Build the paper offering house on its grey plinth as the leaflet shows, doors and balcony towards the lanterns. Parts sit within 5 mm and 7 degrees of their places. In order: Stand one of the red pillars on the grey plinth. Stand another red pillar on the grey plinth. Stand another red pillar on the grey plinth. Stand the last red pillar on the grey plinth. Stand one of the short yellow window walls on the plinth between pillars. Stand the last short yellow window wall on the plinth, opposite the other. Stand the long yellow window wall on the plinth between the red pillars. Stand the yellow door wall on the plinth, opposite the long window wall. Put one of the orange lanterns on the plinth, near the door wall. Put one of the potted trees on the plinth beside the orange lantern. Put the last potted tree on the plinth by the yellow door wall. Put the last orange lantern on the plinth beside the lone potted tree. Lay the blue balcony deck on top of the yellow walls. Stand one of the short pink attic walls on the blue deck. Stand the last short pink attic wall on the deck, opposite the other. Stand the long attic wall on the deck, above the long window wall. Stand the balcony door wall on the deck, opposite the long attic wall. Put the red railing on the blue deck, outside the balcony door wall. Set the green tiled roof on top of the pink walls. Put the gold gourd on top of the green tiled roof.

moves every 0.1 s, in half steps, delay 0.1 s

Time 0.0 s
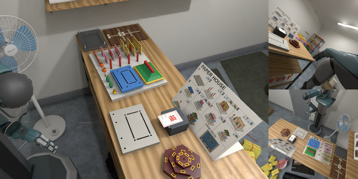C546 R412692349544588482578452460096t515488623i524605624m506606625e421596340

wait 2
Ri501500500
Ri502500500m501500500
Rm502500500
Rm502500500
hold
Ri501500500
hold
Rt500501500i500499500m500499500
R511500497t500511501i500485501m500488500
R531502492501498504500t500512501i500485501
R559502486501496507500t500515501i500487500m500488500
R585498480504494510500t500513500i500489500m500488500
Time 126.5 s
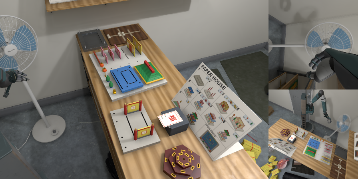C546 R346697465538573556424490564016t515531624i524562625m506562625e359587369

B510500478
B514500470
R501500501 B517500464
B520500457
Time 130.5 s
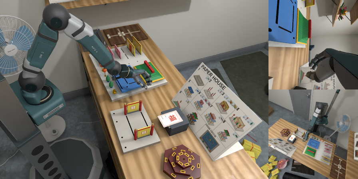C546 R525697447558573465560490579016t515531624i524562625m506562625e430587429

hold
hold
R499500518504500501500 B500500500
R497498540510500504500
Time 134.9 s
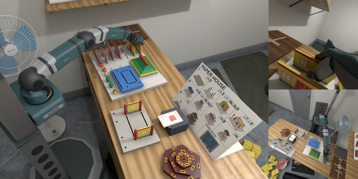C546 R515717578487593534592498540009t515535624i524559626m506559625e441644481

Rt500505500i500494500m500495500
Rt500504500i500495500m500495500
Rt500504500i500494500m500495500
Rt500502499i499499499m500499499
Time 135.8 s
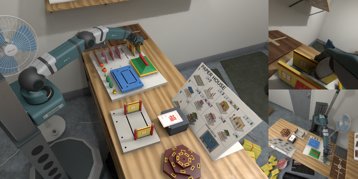C546 R515717578487593534592498540003t515538624i524555625m507556625e441644481

R504492501
R503480500
R501468499
R503448489
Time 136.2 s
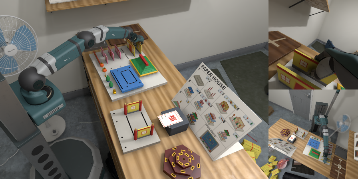C546 R515713578488593534592497540003t515538624i524555625m507556625e441643481

R509434475500502500500
R520432449500506500500
R528440424500510500500
R534452410500512500500
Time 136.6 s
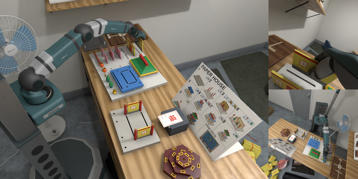C546 R519700568490593535593497536003t515538624i524555625m507556625e440627475

R536466403499514501500
R538476400499514501500
R540482398499514501500
R538486397499516501500
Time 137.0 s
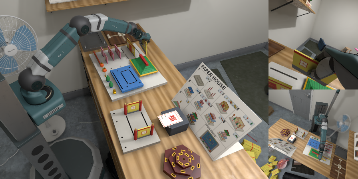C546 R527694547493593536597497526003t515538624i524555625m507556625e441614464

R538488397500516500500
R538488397500516500500
R540488395499516501500
R540488395499516501500
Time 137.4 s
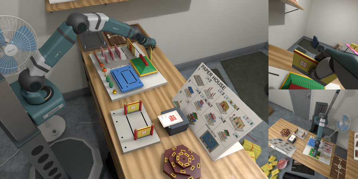C546 R535691525498593537599497514003t515538624i524555625m507556625e442606455

R540488395499516501500
R540488395500516500500
R540490395500516500500
R540488395500518500500
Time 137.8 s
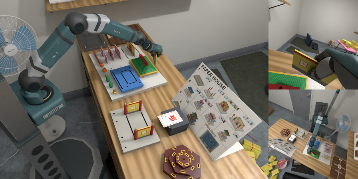C546 R543689503502593537600497501003t515538624i524555625m507556625e443602446

R540488395500518500500
R541488394499516499500
R538488394497516500500
R538488394499518501500
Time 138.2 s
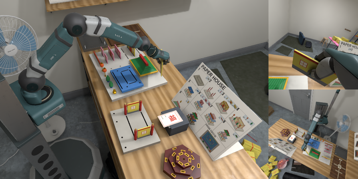C546 R552686481507593536599497488003t515538624i524555625m507556625e444600437

R540488395500518500500
R540488395500518500500
R538488394500518500500
R538490394500518500500
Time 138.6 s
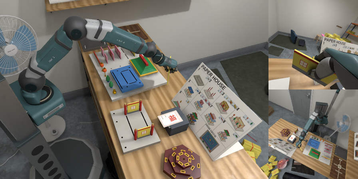C546 R560684459511593535597498475003t515538624i524555625m507556625e446600430

R538490394500516500500
R538488397499516499500
R538486397499516499500
R537488398500516500500
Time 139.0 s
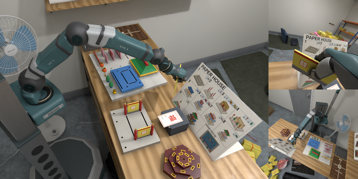C546 R568681437516593533593497463003t515538624i524555625m507556625e450603422

R534490404500514500500
R527492422500512500500
R520494443500508500500
R510496467
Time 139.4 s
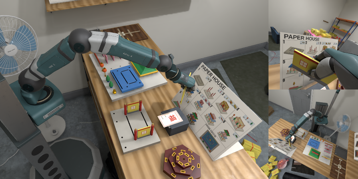C546 R574679421518593532589498455003t515538624i524555625m507556625e453607416

hold
hold
hold
hold
R500500500500500500500 B498500504
